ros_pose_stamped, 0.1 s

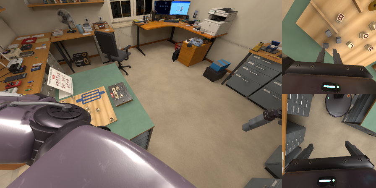R 386 -218 380, 0 0 -100, 0 100 0, 110. L 64 487 68, 1 1 -100, 97 25 1, 26. Base. Head 35 50. Camera 114 45 662, 53 37 -77, 57 -82 0
right_pose: {position: {x: 0.3860, y: -0.2177, z: 0.3802}, orientation: {x: 0.000, y: -1.000, z: 0.000, w: 0.001}}
right_gripper: {position: 0.1100}
left_pose: {position: {x: 0.0639, y: 0.4871, z: 0.0685}, orientation: {x: 0.611, y: 0.791, z: 0.006, w: 0.000}}
left_gripper: {position: 0.0260}
base: {forward: 0.0000, left: 0.0000, turn_left: 0.000}
head: {pan: 0.612, tilt: 0.873}

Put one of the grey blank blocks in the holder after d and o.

right_pose: {position: {x: 0.3861, y: -0.2177, z: 0.3802}, orientation: {x: 0.000, y: -1.000, z: 0.000, w: 0.000}}
left_pose: {position: {x: 0.0507, y: 0.4851, z: 0.0570}, orientation: {x: 0.604, y: 0.797, z: 0.001, w: -0.002}}
head: {pan: 0.610, tilt: 0.873}
